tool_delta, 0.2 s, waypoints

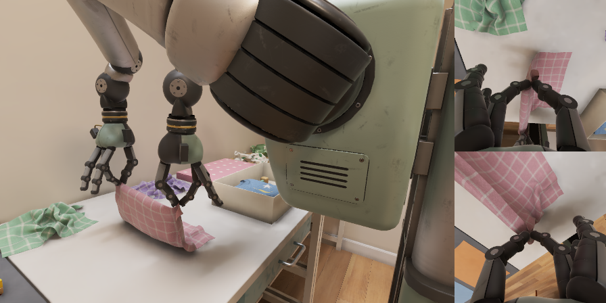R -94 212 519, -2 100 4, 96 1 29, 0, tips 0 -9 145, 23 77 145, 0 7 147, -23 84 143. L -271 213 632, 5 100 -3, 54 0 84, 0, tips 0 12 144, 23 -78 145, 0 -6 146, -23 -78 145. Base. Camera 352, 1 19 98, 100 -5 0

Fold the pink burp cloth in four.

R491490513501500500500t500516493i500500500m500475486r500505496 L500487512500500500500t500486494i500500500m500521489r500500500 B500500500
